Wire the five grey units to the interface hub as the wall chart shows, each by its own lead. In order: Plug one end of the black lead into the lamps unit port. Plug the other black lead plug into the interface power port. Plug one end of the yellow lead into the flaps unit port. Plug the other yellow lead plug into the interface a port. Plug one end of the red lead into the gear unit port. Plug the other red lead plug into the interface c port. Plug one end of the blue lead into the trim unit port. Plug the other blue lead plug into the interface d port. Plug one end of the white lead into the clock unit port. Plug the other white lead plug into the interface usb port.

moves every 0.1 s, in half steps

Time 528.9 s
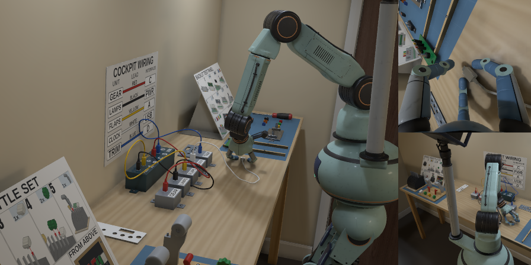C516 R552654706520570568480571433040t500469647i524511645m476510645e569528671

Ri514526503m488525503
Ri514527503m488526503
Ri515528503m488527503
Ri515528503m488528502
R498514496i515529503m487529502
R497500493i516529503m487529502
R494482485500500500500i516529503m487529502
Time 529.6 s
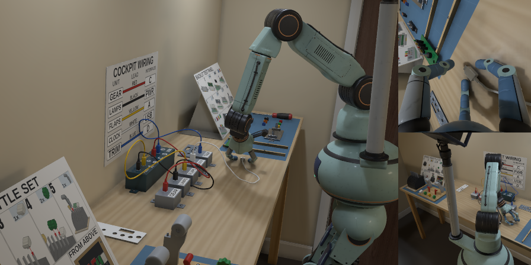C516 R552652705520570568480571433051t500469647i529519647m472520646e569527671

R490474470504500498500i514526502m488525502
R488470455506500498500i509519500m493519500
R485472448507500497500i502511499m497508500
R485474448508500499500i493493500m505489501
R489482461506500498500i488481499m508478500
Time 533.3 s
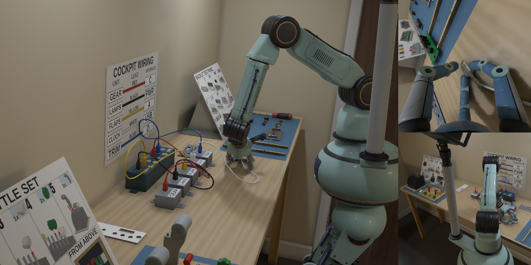C516 R550654703519564575485577438025t500478646i520509646m484509645e567532666

Ri502513503m490513505
Rt500499500i491498500m505498501
R496510502i486496496m511494496
hold
Ri491500497m509498497
Ri492502498
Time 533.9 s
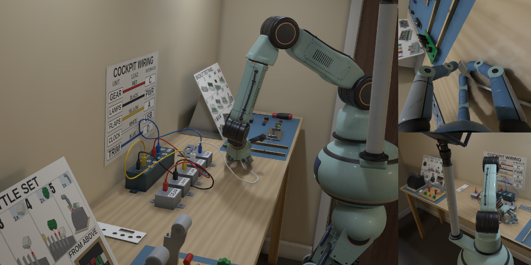C516 R550655703518564574485577438019t500477646i516504646m486504645e567533666

Ri492503498
hold
hold
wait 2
Ri507504499m493504499
hold
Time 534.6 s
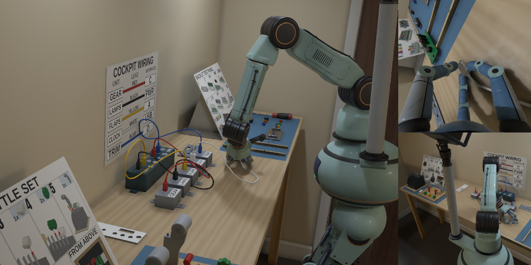C516 R550655703518564574485577438020t500477646i516504645m486504645e567533666

Ri507504499
Ri508506499m493505499
Ri509508501m492507500
Ri512511503m491509502
Ri510511504m487513504
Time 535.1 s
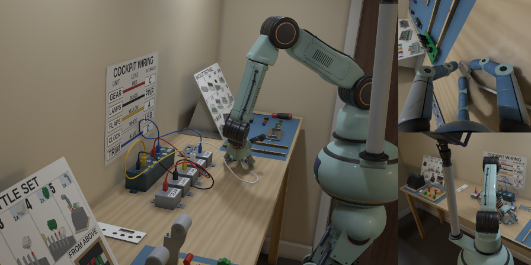C516 R550655703518564574485577438031t500477646i523507642m479507642e567533666

Ri505510504m490512504
Ri500508503m494511504
hold
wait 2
R499502498
R500500496
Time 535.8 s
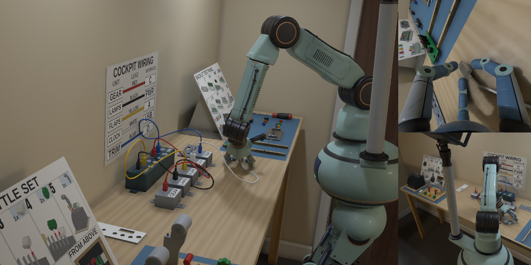C516 R550654703518564574485577438034t500477646i524509644m476509644e567532666

R500500494
R499504492i500498502m503499502
R498508494i499495502m507497502
R499510498i498493502m508498502
Ri498496502m509501501
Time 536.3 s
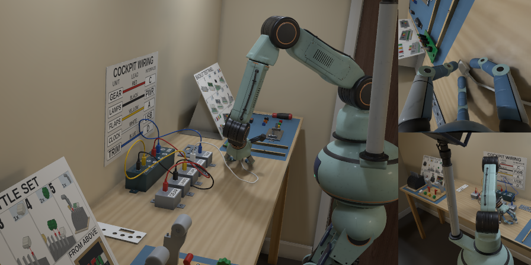C516 R550654702518564575485577438031t500477646i524506646m477506646e567533665

Ri499501501m506506500
Ri500506500m502511500
hold
Ri488502500m507501501
Ri483501496m513497497
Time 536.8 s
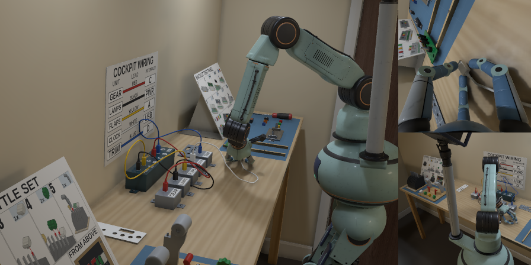C516 R550655702518564575484577438026t500477646i522505646m483506645e567533665

Ri480504495
Ri479502491
Ri479502491
Ri479502490m511499496
Ri479502490
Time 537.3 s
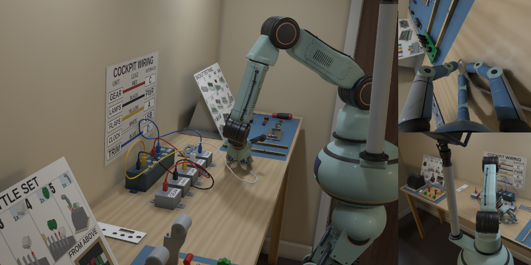C516 R550655702518564574485577438019t500477646i512505645m483503646e567533665

hold
hold
hold
R500496500
R500490500
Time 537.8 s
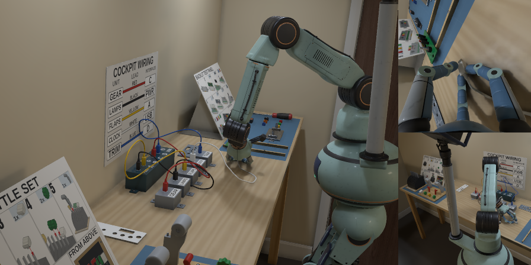C516 R550655702518564574485577438020t500477646i509507644m481503647e567533665

R500486500
R500484500
R500484500
R500486500
hold
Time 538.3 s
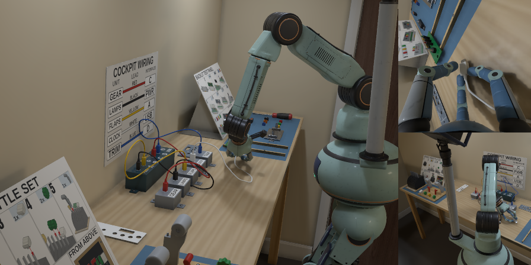C516 R550651702518564574485577438022t500477646i506511644m479502648e569529666

R499496498
hold
R500500500
hold
hold
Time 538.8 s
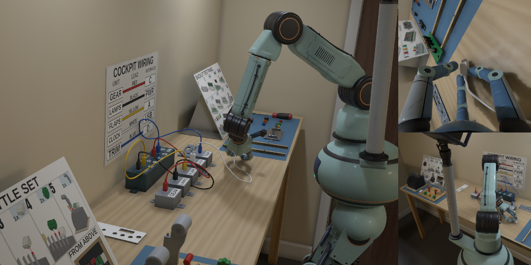C516 R550650702518564574485577438022t500477646i506512643m479502647e569529666

hold
R500510500
R500518500
R500520500
R500518500
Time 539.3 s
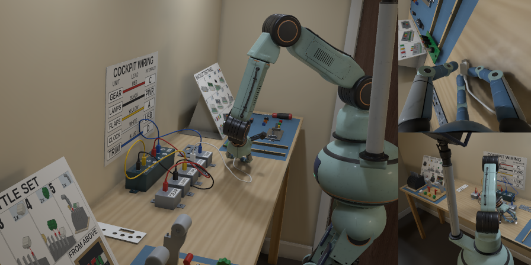C516 R550653702518564574485577438022t500477646i506512643m479502647e568532666

R500512500
R500506500
hold
hold
Rt500496500i507504499m492505500
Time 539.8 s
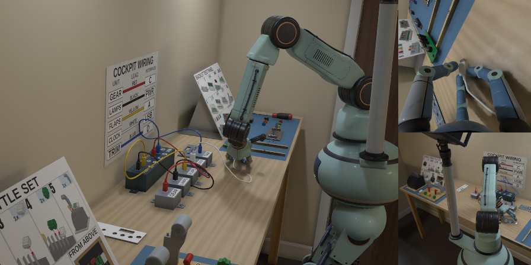C516 R550654702518564574485577438020t500477646i506509642m479501647e567533665

Rm492505499
hold
Ri507505498m494503499
Ri506506498m497501501
Ri505507498m499500502
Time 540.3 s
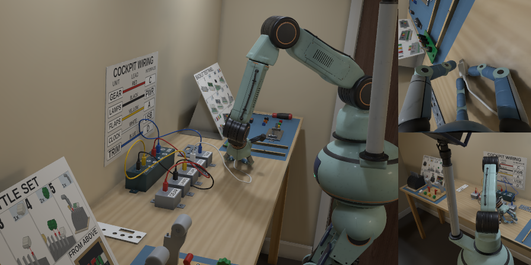C516 R550655702518564574485577438032t500473646i511511638m471505646e567533665

Ri507510501m506497502
Ri510513504m508497501
Ri511515505m509497501
Ri511516505m502499500
Ri511516504m498501499
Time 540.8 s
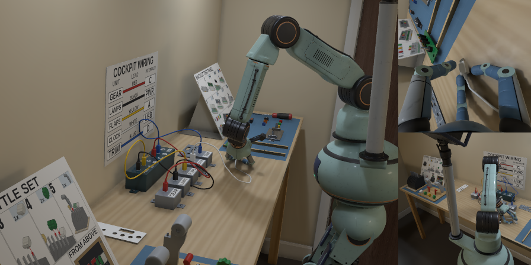C516 R550654702519564574485576437031t500473646i516514638m478502648e567532666

Ri511517504
Ri511517504m497501499
Rt500499500i509501509m500511499
R502502499i508500510
R502498499i510500511
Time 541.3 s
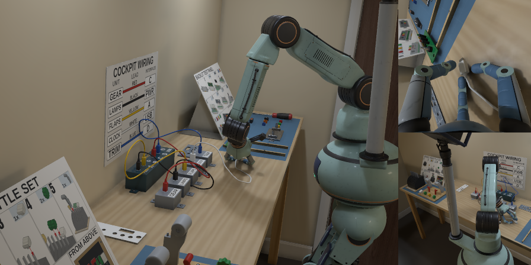C516 R550654702519565574485576437034t500473646i519512643m476508646e567532666

R501496502i510502508m499505500
R501496502i508504505m499505500
R501494502i507505503m499504500
R502492499m500502500
R502490499i503505500
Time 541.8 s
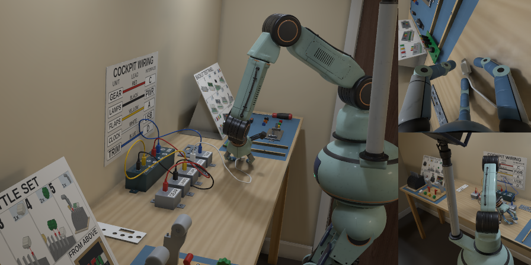C516 R550652702518564574485577438042t500472646i528514650m476515646e568531666

R500490500i499502499m500499501
Ri495499497
Ri495498497
hold
hold
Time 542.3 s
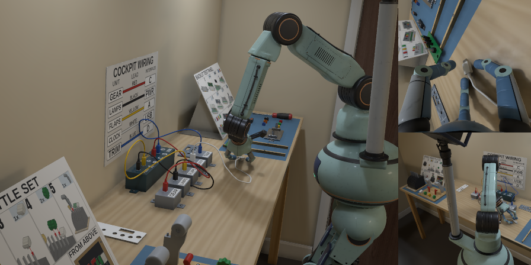C516 R550651702518564574485577438040t500472646i524514647m476514647e569530666

hold
R497500503500516500500t500502500i496498499m504498499
R493500505500532500500t500510497i485492494m514492494
R492502507500538500500t500502499i496498498m505497498
R492502507500536500500t500511496i486492494m514492494
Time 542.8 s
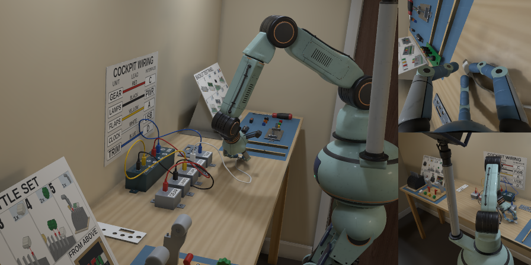C516 R549651703534564569471577443023t500478645i516509644m484509644e566532669

R494506507500532500500t500498502i505503503m496503503
R496510506500526500500t500503499i496498499m504498499
R497516503500516500500t500496503i507504504m493505504
R498520501i504503502m495503502
R500514500t500497502i506504503
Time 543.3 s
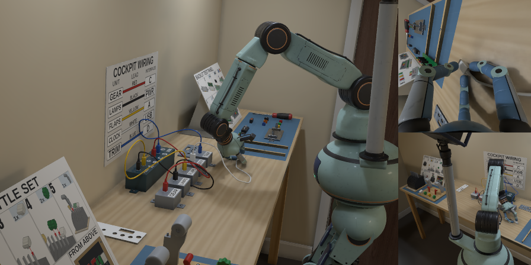C516 R549654704545564562462577448024t500478647i518508645m483508645e563538673

R500508500i503503501
Ri504505502m496505502
Ri504506502m495506502
Ri505507503m495507503
Ri505508503m494508503
Ri506509503m494509503
Rm493510504
R500504500i507510504
R500498500i507510504m492511504
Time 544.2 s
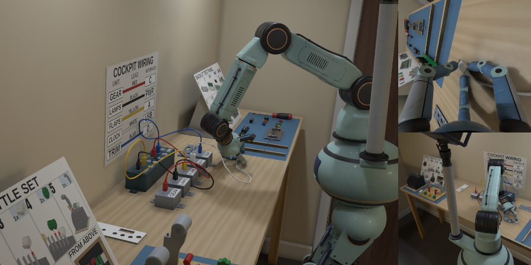C516 R549654703545564562462577448025t500477647i518508645m482508645e563538673

R501492502500498500500i508511504m492511504
R503494503500488500500m493510503
R508500503500482500500
R508506503500486500500
R503510503i504504501m497505501
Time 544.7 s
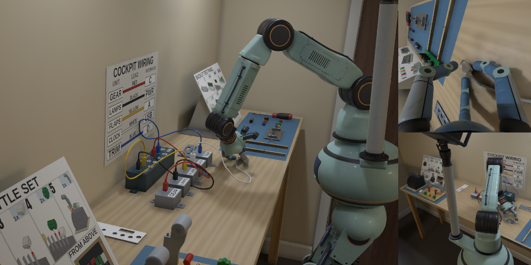C516 R549653704539564566467577445034t500477647i521514648m477514648e564535672

R502512504m498505501
R502514504i503504501m499505501
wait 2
R504510505i501506502m500507502
hold
Ri501507502
Ri500507502m501508501
Ri500508501
Rm502509501
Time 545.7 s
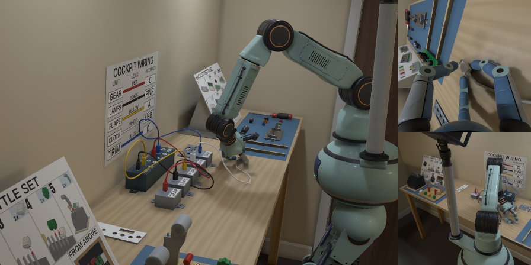C516 R549653704539564566467576445031t500477647i522511647m478510647e564536671

Ri500508501
R504504505
R504500505i499508502m502509501
Rm503509501
R501502502i499506501
Rm502506500
Ri499505500
Ri499504500m502505500
Rm501504500
Ri498503500
Rm501503500
Ri498502500
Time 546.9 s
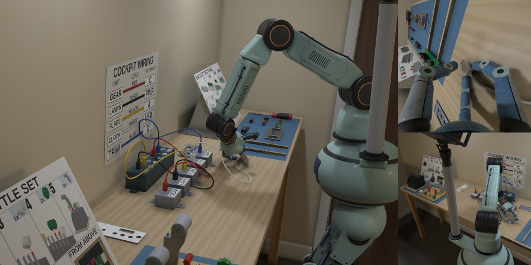C516 R549653704539564566467577445031t500477647i520513647m481514647e564535672

hold
Ri492493500m507493500
Ri490493498m509492499
hold
hold
Ri495499499m506499499
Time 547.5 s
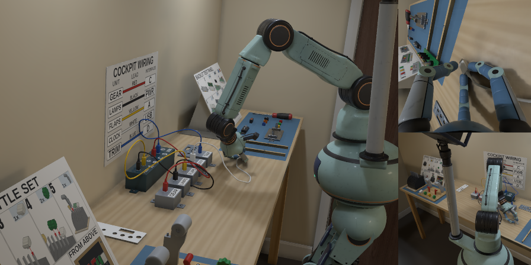C516 R549653704539564566467577445022t500477647i515507647m485507647e564536672

Rm506500499
hold
hold
Ri494499498
hold
hold
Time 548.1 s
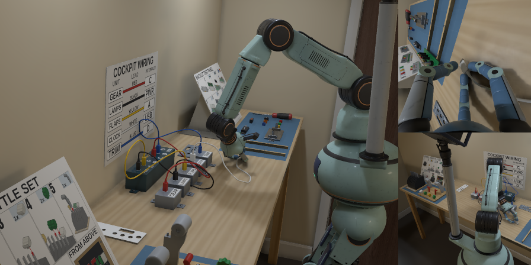C516 R550653704539564566467577445022t500477647i515508648m485507648e564536672

R500496500
R500490500
R500488500
R500488500
R500488500
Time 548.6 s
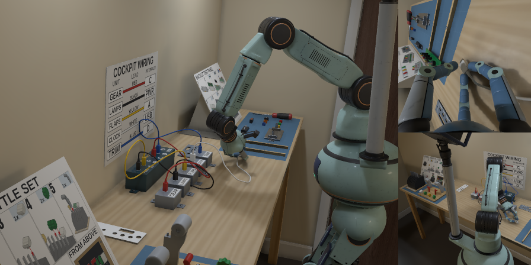C516 R549651704539564566467577445022t500477647i515508648m485507648e565534672

R502490499
R500494500
hold
hold
R500500500
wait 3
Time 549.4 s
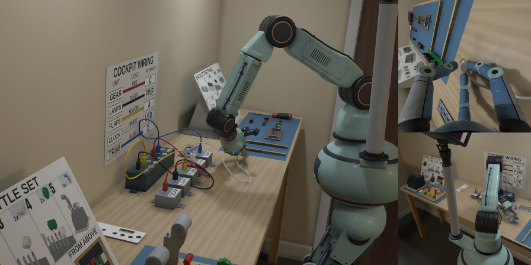C516 R550649704539564566467577445022t500477647i515508648m485507648e566533672

R500468500498500501500
R497434499494500502500
R490412497488498503500
R483404496483498505500
R473400492477498507500
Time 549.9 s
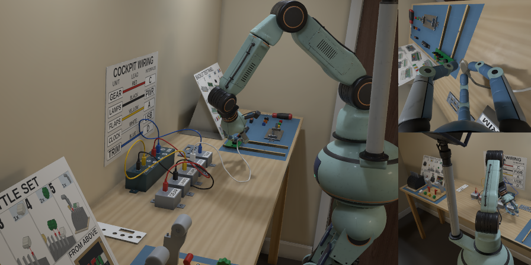C516 R547632704536571561466571438022t500477647i515508648m485507648e576518675

R466406490473496509500
R452416487470496510500
R442428485468496511500
R432448482466494512500
R427466480467494514500
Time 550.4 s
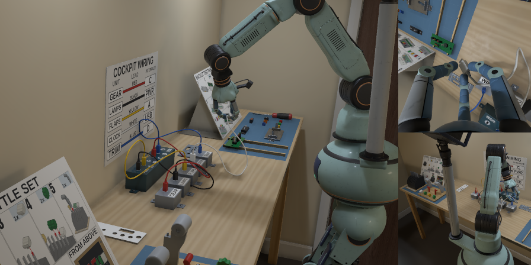C516 R534612699526588540463547420022t500477647i515508648m485507648e588506681

R422478478467494514500
R419488477467494514500
R417496476467494515500
R415500476466494516500
R417502476466494516500
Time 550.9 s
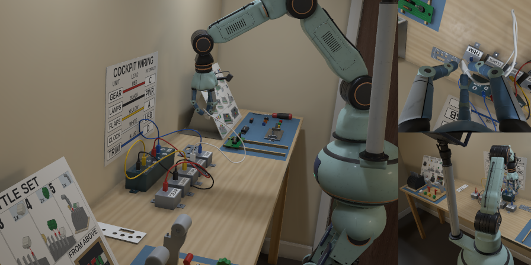C516 R511609692512599512464515408022t500477647i515508648m485507648e583510686

R417504478466494518500
R422506478466494518500
R424508479466494518500
R430510481467494520500
R437512483469494519500
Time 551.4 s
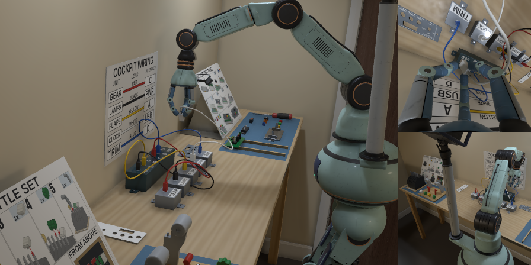C516 R490610686497598482470482406022t500477647i515508648m485508648e574520691

R444514484467494520500
R452516487467494520500
R462522492473496518500
R476534495479498513500
R488548496486498508500
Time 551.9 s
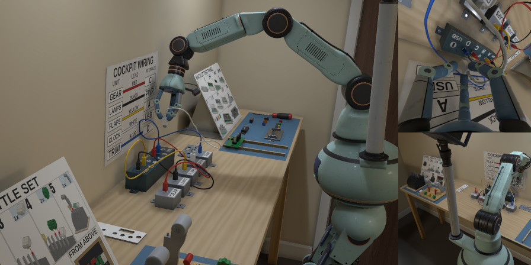C516 R478615682484589457480455413022t500477647i515508648m485508648e569528696

R497558499
R500558500
R500548500
R502536499
R502522499
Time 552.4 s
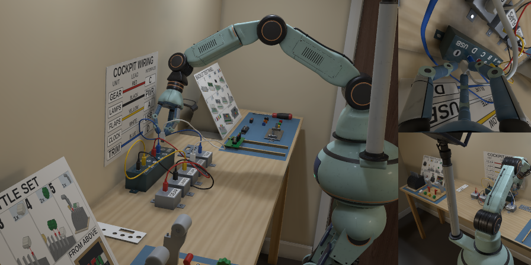C516 R477627682483587455481452414022t500477647i515508648m485508648e565534698

R500512500
R500506500
hold
hold
hold
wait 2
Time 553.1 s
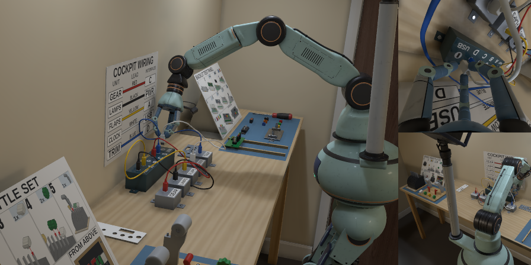C516 R477629681482587455481452414022t500477647i515508648m485508648e565535698

R503512503
R504524505
R503522503
R500512500
R497508497
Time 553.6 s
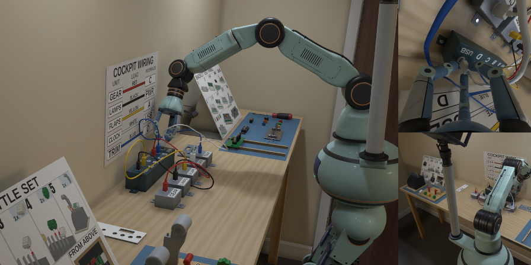C516 R478633682482587455481452414022t500477647i515508648m485508648e564536698

R496508495
R497506499
R500506500
hold
hold
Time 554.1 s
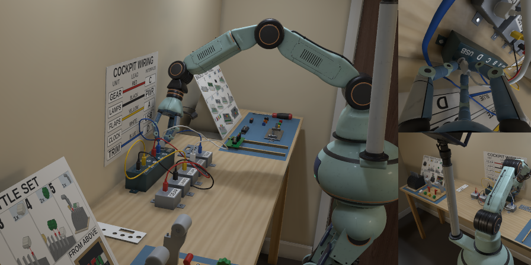C516 R477634682482587455481452414022t500477647i515508648m485508648e563537698

hold
R501504502
R501506502
hold
R500508500
hold
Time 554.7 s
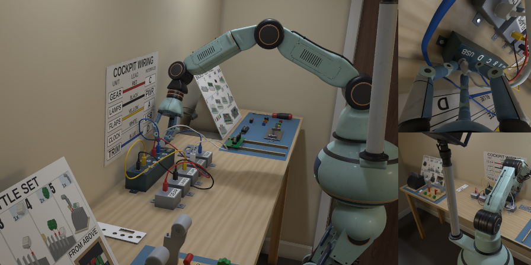C516 R478635682482587455481452414022t500477647i515508648m485508648e563537698

hold
hold
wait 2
Ri492496499m508496499
Ri484492492m516492492
Ri484492491m516492491
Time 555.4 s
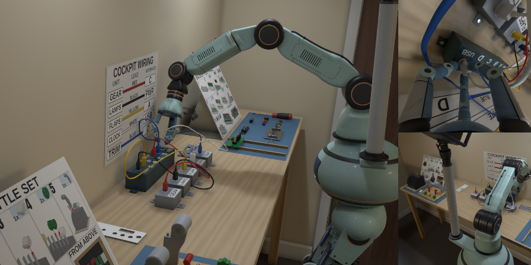C516 R478635682482587455481452414022t500477647i515508648m485508649e563537698

hold
Ri486497493m515497493
Ri486499494m515499494
hold
hold
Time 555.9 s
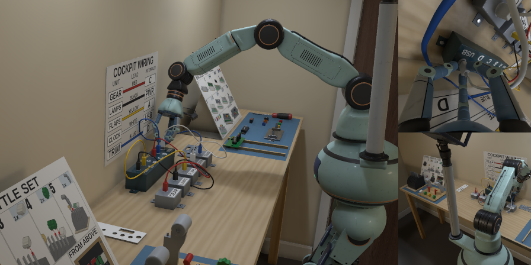C516 R478635682482587455481452414019t500477647i514504647m486504647e563538698

hold
hold
hold
R498502496516500496500
R498500494529500491500
R498500490535500490500
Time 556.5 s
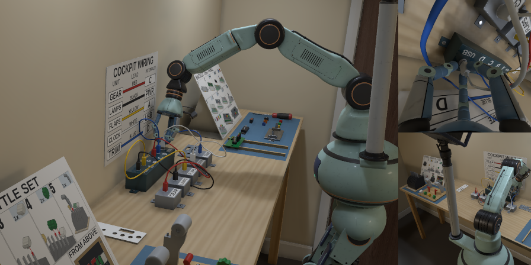C516 R477635682484591461480458411019t500477647i514505647m486504647e563537695

R498502490535500490500
R496500491535500490500
R497502493537500489500
R497502493537500489500
R498502494535500490500
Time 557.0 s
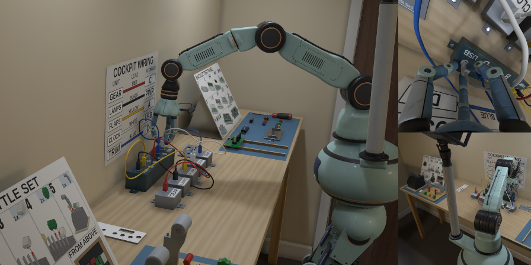C516 R477635680493599491478490403019t500477647i514505647m486504647e561539685

R498504496531500492500
R498502496527500493500
R499504498521500494500
R499504498514500497500
hold
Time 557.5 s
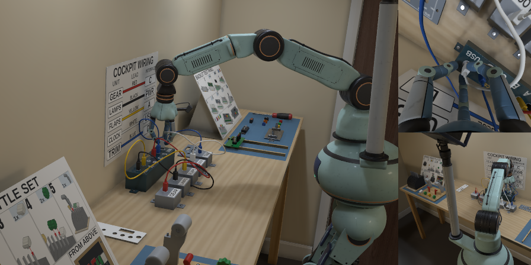C516 R477635680499599514478513403019t500477647i514505647m486504647e559545678

R501504502504500498500
hold
hold
hold
hold
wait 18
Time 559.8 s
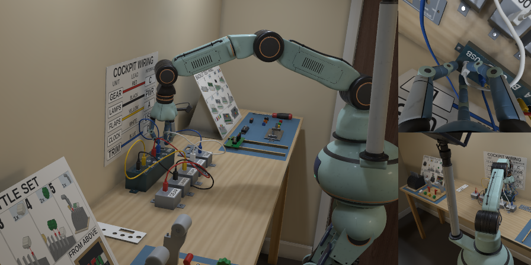C516 R477635680500599516478516404019t500477647i514505647m486504647e559546677

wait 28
R501506502
R501508502
R501510502
R499510503
R499512503
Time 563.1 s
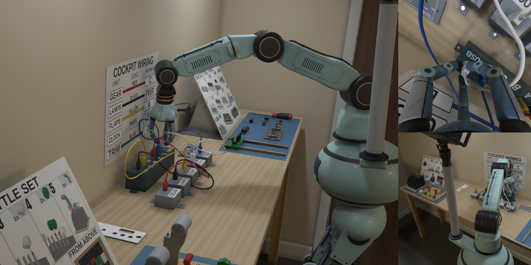C516 R477635679500599516478516404019t500477647i514504646m486504647e559546677

hold
R501512502
hold
hold
hold
R500510504
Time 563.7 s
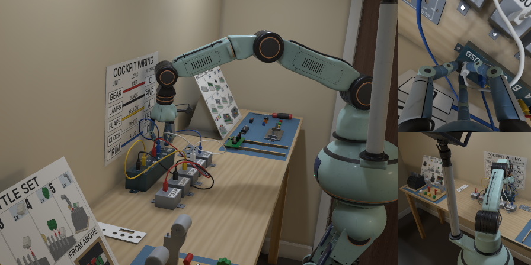C516 R477636679500599516478515404019t500477647i514504646m486503647e559546677

R500512504
R502514504
R502514504
hold
hold
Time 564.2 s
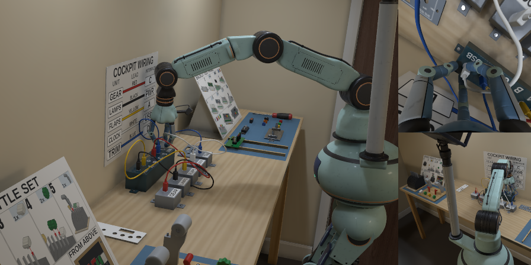C516 R477637680500599516478516404019t500477647i514504646m486503647e559546677

hold
hold
hold
hold
hold
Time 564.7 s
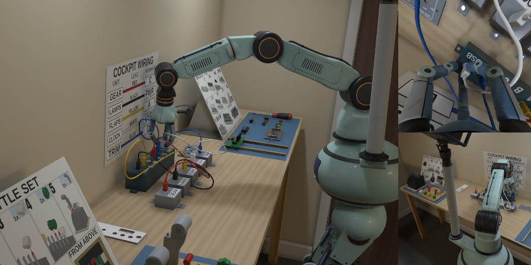C516 R477637680500599516478516404019t500477647i514504646m486503647e559546677

hold
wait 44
Ri483494491m517496491
Rm518495491
Ri483495491
Rm517497492
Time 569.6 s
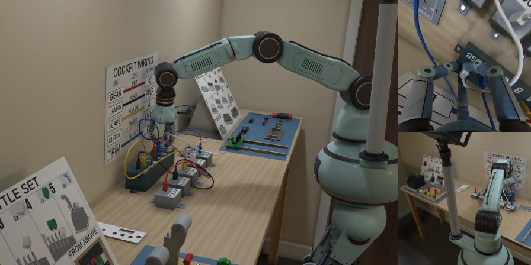C516 R477637680500599516478516404018t500477647i514502645m486501646e559547677

Ri483497492
hold
Rm517498492
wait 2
Rt500512500
hold
Rt500511500
hold
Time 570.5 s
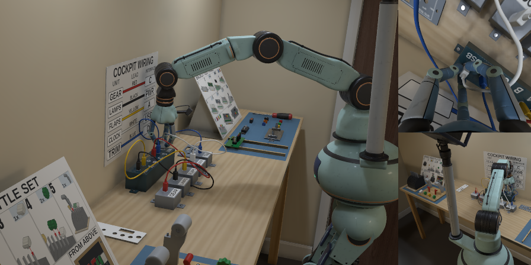C516 R477637680500599516478516404011t500488647i514502645m486501646e559547677

Rt500503499
Rt500504499
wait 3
Rt500493500
Rt500489499
Rt500491498
Rt500496500
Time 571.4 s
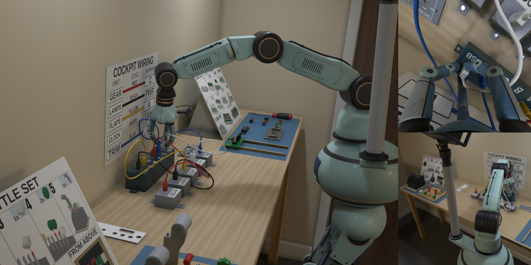C516 R477637680500599516478516404016t500480646i514502645m486501646e559547677

Rt500502501
Rt500503501
hold
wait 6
Rt500501500i487499496m513499495
Ri482496491m518497491
